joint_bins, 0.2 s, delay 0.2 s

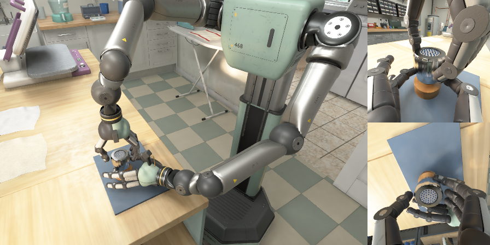R joints 103 12 -127 65 -64 26 -7, 654 -146 100, 0 0 -100, -88 48 0, 67, tips 0 -43 145, 23 41 147, 0 41 147, -23 41 147. L joints 36 4 -32 53 -48 14 98, 652 -139 58, 30 -95 -11, -95 -30 -1, 43, tips 0 31 145, 23 -77 145, 0 -30 146, -23 -79 144. Torso joints 828. Base. Camera 911 363 619, -60 -54 -59, -67 74 1

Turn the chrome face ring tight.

129 128 127 127 128 130 43 134 128 128 128 128 128 128 128 128 128 128 128 128 128 128 128 129 128 127 128 58 128 128 128 128 128 128 128 128 128 128 128 128 127 128 128 128
